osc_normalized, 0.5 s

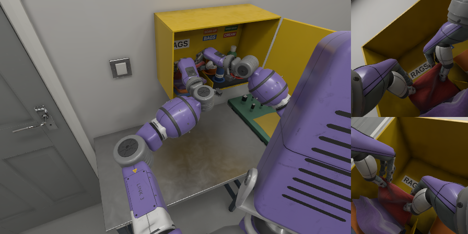R 721 -171 402, 60 34 -72, 65 32 69, 2, tips 17 36 125, 21 52 126, 5 53 127, -12 48 122. L 693 -83 419, 86 -1 -52, -52 0 -86, 0, tips 17 -36 125, 21 -50 126, 9 -51 126, -13 -47 122. Base. Camera 61 214 824, 65 -28 -70, -38 -92 2

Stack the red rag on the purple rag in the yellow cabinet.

[-0.095, 0.000, -0.116, -0.002, 0.170, -0.008, 1.00, 0.000, 0.000, 0.000, 0.000, 0.000, 0.000, 0.000, 0.000, 0.000, 0.000, 0.000, 0.000, -0.123, 0.000, -0.166, 0.009, 0.134, 0.009, 1.00, 0.000, 0.000, 0.000, 0.000, 0.000, 0.000, 0.000, 0.000, 0.000, 0.000, 0.000, 0.000, 0.000, 0.000, 0.000]
